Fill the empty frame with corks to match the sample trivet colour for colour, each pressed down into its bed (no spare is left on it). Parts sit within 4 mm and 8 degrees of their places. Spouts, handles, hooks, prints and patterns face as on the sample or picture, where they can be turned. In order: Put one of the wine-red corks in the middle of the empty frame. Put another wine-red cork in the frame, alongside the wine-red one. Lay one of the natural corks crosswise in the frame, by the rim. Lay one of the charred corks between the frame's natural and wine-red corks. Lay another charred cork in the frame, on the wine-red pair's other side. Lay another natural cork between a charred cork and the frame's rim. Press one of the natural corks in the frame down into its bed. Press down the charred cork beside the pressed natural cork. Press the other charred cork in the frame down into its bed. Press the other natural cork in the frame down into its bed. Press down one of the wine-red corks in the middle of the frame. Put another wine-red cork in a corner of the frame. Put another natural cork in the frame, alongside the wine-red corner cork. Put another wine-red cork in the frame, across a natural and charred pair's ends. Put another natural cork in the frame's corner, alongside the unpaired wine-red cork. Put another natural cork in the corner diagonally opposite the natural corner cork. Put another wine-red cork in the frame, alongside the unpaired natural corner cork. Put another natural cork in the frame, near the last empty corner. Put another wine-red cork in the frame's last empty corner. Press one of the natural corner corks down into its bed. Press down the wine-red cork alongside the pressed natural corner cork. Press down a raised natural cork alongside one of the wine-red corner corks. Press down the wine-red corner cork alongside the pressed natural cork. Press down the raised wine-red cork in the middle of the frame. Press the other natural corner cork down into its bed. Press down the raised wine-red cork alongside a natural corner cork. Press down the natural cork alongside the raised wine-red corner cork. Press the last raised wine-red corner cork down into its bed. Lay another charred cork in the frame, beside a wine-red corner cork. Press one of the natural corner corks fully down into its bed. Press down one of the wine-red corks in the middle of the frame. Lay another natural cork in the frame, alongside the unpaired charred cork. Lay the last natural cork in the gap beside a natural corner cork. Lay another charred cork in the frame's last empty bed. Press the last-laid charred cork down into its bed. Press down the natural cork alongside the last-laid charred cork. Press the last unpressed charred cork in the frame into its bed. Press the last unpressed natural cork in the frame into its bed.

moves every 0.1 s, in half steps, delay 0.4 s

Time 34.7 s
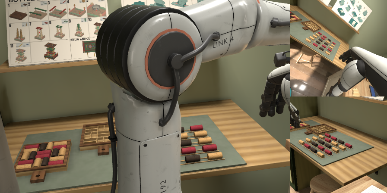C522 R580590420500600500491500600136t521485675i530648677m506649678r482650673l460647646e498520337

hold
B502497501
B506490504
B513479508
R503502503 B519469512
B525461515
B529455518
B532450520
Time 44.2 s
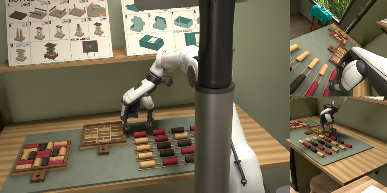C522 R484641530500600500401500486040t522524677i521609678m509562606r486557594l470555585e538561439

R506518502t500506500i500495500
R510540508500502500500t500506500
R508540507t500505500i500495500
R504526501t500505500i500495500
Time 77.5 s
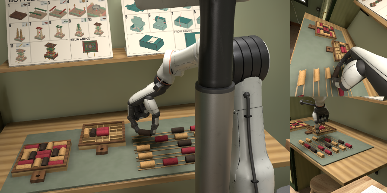C522 R490635509504600494415506552029t521532676i522600678m509565589r485560580l469559572e545544404

R452500538501538498500t501509498i502490498
R452500538501538496500t501508499i501492499
R452500538501538496500t501508499
R452500538501538496500t501510498i501491498
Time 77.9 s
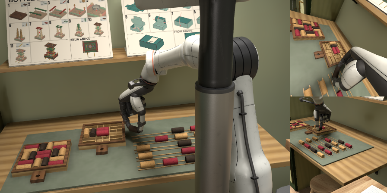C522 R479635518503600491433509574028t521532676i521600678m509565589r486561579l469559572e541545408

R454502539501536498500t501509499i501491498
R457504536501534498500t500507499i501493499
R464504529501530496500t500508499i501492499
R471502521501522498500t500510498i501491498
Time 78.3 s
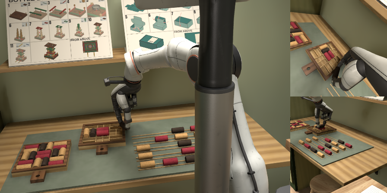C522 R469635526503599489458511590029t521532676i521600678m509565589r486561579l469559572e534549416

R481500517503516499500t501509498i501491498
R493500508503510499500t501508499i501492499
R499498502t501509499i501491499
Rt501512498i502488498
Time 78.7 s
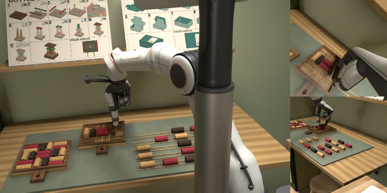C522 R458636535502599488485513598029t521532677i521600678m509565589r486561579l469559572e523556426

R503498499t501511498i502489498
Rt501508498i501492498
Rt500506499i500494499
Rm500499501r500500501
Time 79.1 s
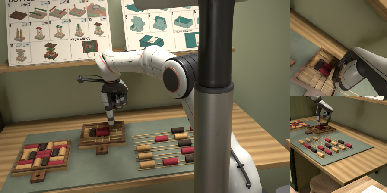C522 R456636537501599488491512599029t521532677i521600678m509565589r486561579l469559572e522557427

Rt501509499i501492499m500499502l501499501
Rt501511498i501489498m500499501
Ri501490498r499500499l501500500
Rt501510498
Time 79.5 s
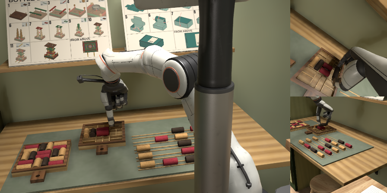C522 R456636537501599488491512599029t521532676i521600678m509565589r486561579l469559572e522557427

Rt500509499m500501499
Rt500508499i501491499
Ri501492499r500501499
R503512499t501508499i501493499
R501538498t501506499i501494499m500499501r500500501l500500501
R501548498t501505499i501495499m500499503r500499503l501499502
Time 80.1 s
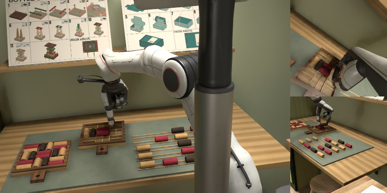C522 R456636537501599488491512599028t521532676i521600678m509564590r485561580l469559573e522557427

R501532498500502500500t500504499i500496499m500498505r500498504l501498504
R502512501502502501500t500503499i500497499m500499506r500498505l501498504
R503504503504500501500t500506499i500495499m500499505l501499503
R502500505504500501500t500509499i501491499m500500501r500500501l501500501
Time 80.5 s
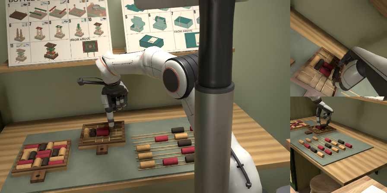C522 R456640537502599488491512599029t521532677i521600678m509564589r485561580l469559573e521557427

R501496503504500501500t501514498i502486498m500501498r500501498l501501498
Rt501517497i502484497m500501496r500501496l501501497
Rt501515497i502488497m500500496l500501497
Rt501511498i501491498m500501496r500501497l500501497
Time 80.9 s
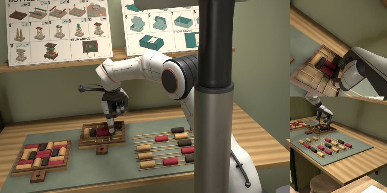C522 R456645537501599489491511599028t521532676i521601678m509562596r486559586l469557577e521558428

R503500497506500500500t500505499i500496499m500500499r500500499l500500499
R504502495515500501500t500501500i500500501m500500502r500500502l500499502
R503500492516500502500t500499500i500501500
Rt500499500i500502500m500500502
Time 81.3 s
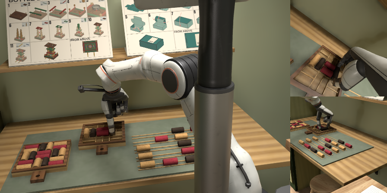C522 R456645538501600490491510599028t521531677i522599678m509563592r486560582l469558574e521558427

Rt500498500i500502500
Rt500498500i500502500
R503484497t500493500i500508500m500499505r500499503l501500502
R505456491t500494500m500499508r500500504l501499506
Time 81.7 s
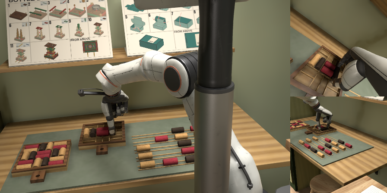C522 R456646537500600498491502600030t521530677i521601679m509563593r486560583l469557575e522555424

R509448486502492501500t500497500i500505500m500500508r500501505
R517468483502478501500m500500506r500500503l501499505
R525490479500468500500m500500504r500500503l501499503
R528496474497464501500
